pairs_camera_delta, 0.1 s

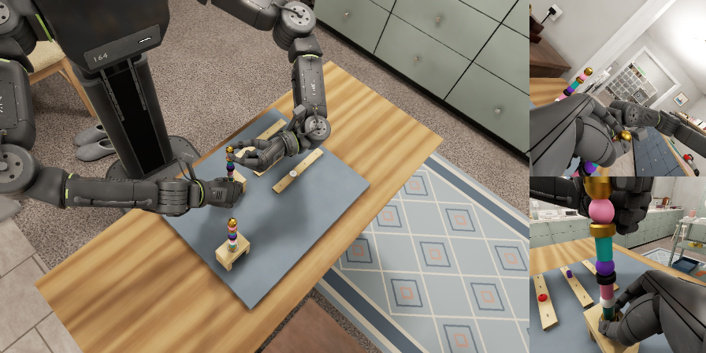R -84 17 914, 9 -17 98, 98 20 -5, 8, tips 18 23 104, 14 49 104, 5 38 52, -8 36 47, -18 35 43. L -71 -59 798, -98 -17 2, 16 -85 50, 3, tips 13 -31 103, 13 -54 105, 6 -38 52, -8 -36 47, -18 -35 42. Base. Camera 892, 7 -49 -87

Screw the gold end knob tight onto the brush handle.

R: position x=-2 y=+3 z=+10 rotation rx=+0.0 ry=-0.7 rz=+0.2 grip=-8 thumb thumb_x=-4 thumb_y=+15 thumb_z=-4 index index_x=+1 index_y=-11 index_z=-4 middle middle_x=+0 middle_y=+0 middle_z=+0 ring ring_x=+0 ring_y=+0 ring_z=+0 little little_x=+1 little_y=-1 little_z=+1 | L: position x=-1 y=+1 z=+0 rotation rx=-0.1 ry=-0.1 rz=-0.1 grip=-3 thumb thumb_x=+0 thumb_y=+1 thumb_z=+0 index index_x=+0 index_y=+0 index_z=+0 middle middle_x=+0 middle_y=+0 middle_z=+0 ring ring_x=+0 ring_y=+1 ring_z=+0 little little_x=+0 little_y=+0 little_z=+0
